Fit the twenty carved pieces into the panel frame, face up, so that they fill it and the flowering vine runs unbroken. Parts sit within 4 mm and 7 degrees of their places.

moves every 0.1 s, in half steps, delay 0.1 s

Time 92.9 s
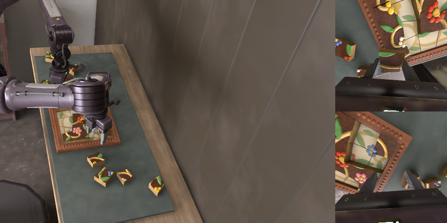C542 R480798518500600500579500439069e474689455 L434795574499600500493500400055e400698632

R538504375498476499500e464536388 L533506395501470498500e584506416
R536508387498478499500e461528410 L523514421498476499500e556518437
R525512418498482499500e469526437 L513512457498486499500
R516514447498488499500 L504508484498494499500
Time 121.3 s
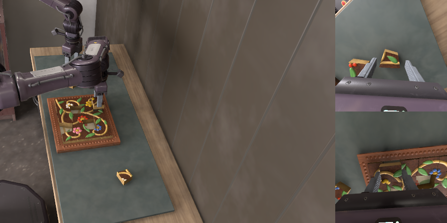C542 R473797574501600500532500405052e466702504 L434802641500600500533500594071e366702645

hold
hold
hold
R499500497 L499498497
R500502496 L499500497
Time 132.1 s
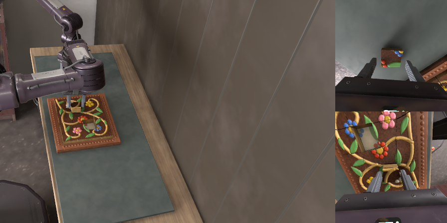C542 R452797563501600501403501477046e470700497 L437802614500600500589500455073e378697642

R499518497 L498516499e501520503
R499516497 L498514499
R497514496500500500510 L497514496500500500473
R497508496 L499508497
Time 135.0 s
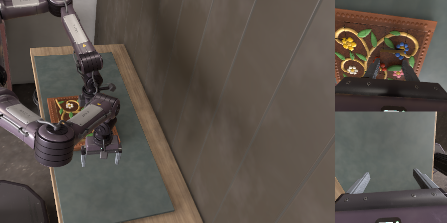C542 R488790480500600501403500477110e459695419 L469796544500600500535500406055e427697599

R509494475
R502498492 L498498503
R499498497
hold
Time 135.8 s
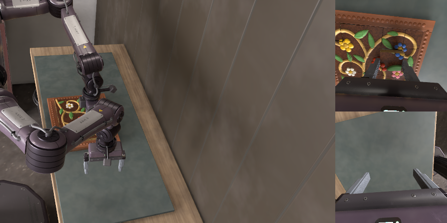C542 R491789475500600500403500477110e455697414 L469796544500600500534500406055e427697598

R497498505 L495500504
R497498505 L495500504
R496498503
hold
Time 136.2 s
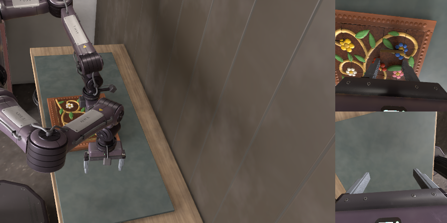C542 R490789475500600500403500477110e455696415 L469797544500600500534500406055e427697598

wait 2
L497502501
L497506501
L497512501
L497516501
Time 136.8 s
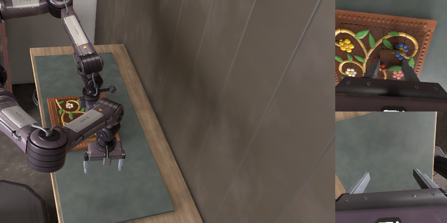C542 R490789475500600500403500477110e455696415 L469797544500600500534500406055e427698598

L496516503
L496516503
L497514501500500500510
L497508501
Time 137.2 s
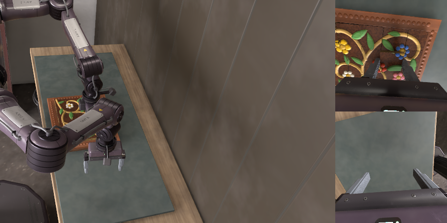C542 R490789475500600500403500477110e455696415 L468801544500600500534500406055e428700598

L497502501
L497500501
hold
hold
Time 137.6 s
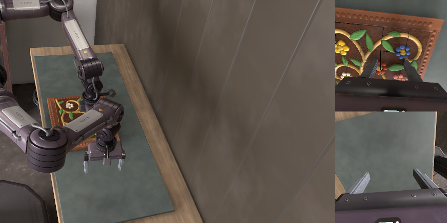C542 R490789475500600500403500477110e455696415 L468803544500600500534500406065e428701597

hold
L497492501
L497484501
L495478504
L492476514500500500540
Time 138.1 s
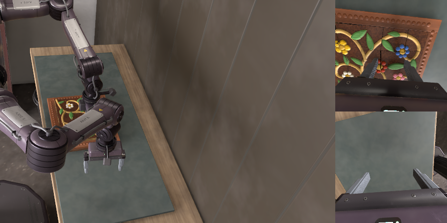C542 R490789475500600500403500477110e455696415 L469801544500600500534500406065e428700598

L483480539500500500540
L473486565500500500540
L463490594500500500540
L454488614500500500540e440476588
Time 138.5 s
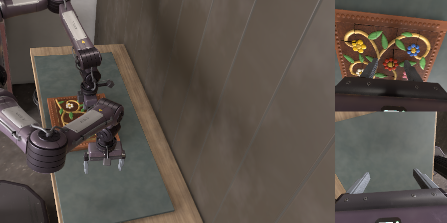C542 R490789475500600500403500477110e455696415 L465797554500600500534500406073e424697605

L450484626500500500530
L448484627
L449486625500500500500
L450486626
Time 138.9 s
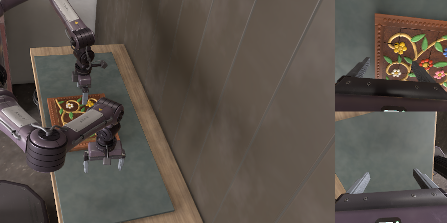C542 R490789475500600500403500477110e455697415 L454794582500600500534500406107e408693625

L451484628e404488556
L449486628e406490546
L451486621e412496535
L455486610
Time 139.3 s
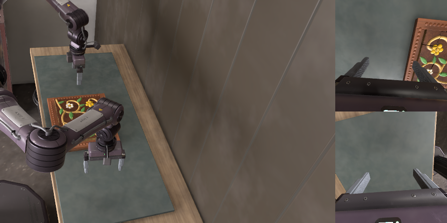C542 R490789475500600500403500477110e455697415 L444791609500600499534499406110e386690638

L467490584
L478492556
L487496527
L495498509
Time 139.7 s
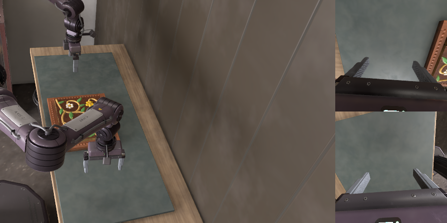C542 R490789476500600500403500477110e455697415 L437789626500600499534499406110e371691643

hold
hold
hold
hold
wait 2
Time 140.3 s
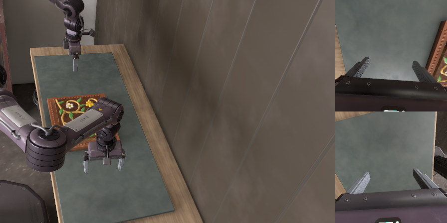C542 R490789475500600500403500477110e455697415 L437789626500600500534500406110e371691643

L499500497
hold
hold
hold
hold
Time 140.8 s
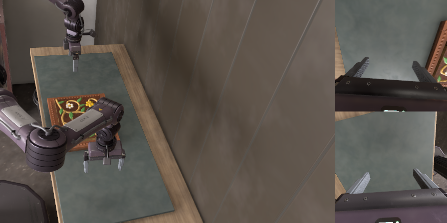C542 R490789475500600500403500477110e455697415 L438789626500600500534500406110e371691643

hold
hold
hold
hold
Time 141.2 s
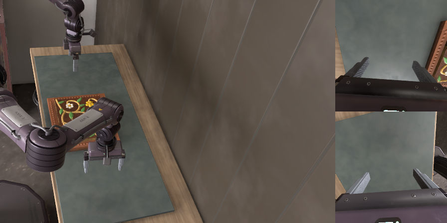C542 R490789475500600500403500477110e455697415 L437789626500600500534500406110e371691643

hold
hold
hold
hold
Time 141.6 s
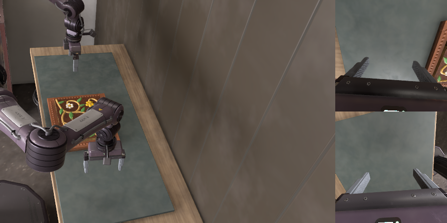C542 R490789475500600500403500477110e455697415 L437789626500600500534500406110e371691643

done
